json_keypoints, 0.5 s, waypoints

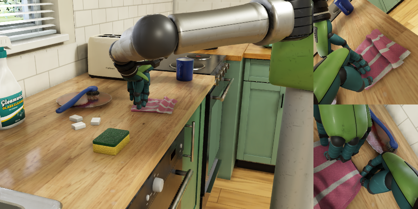R 565 127 14, -5 -4 -100, 72 69 -6, 0, tips 16 42 122, 21 56 124, 4 54 124, -12 53 122, -28 55 109. L 496 217 22, -1 0 -100, -22 98 0, 13, tips 15 -33 124, 21 -60 125, 4 -61 125, -13 -61 122, -27 -63 110. Camera -150 1097 391, 52 -79 -32, -83 -55 1
{"right": {"points": [570.9, 131.9, 134.0, 557.6, 120.1, 14.9, 572.0, 133.9, 13.6], "thumb": [15.5, 42.2, 122.4], "index": [21.1, 56.2, 124.4], "middle": [4.3, 53.7, 124.2], "ring": [-12.4, 52.6, 121.8], "little": [-27.8, 54.6, 109.4]}, "left": {"points": [497.1, 217.1, 141.6, 492.7, 233.1, 21.6, 499.7, 201.3, 21.5], "thumb": [15.0, -33.1, 124.2], "index": [20.8, -60.3, 124.9], "middle": [4.2, -61.0, 125.5], "ring": [-12.8, -61.0, 122.1], "little": [-27.3, -63.4, 109.6]}}

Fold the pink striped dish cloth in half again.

{"right": {"points": [570.9, 132.0, 131.8, 557.5, 120.0, 12.7, 571.8, 133.8, 11.4], "thumb": [16.4, 47.3, 120.8], "index": [20.9, 53.6, 123.8], "middle": [4.3, 53.6, 124.2], "ring": [-12.4, 53.1, 121.8], "little": [-27.9, 55.1, 109.5]}, "left": {"points": [489.3, 245.5, 138.9, 484.8, 261.5, 19.0, 491.9, 229.6, 18.9], "thumb": [14.9, -32.6, 124.4], "index": [20.8, -60.4, 125.7], "middle": [4.3, -60.9, 125.5], "ring": [-12.8, -61.0, 122.0]}}
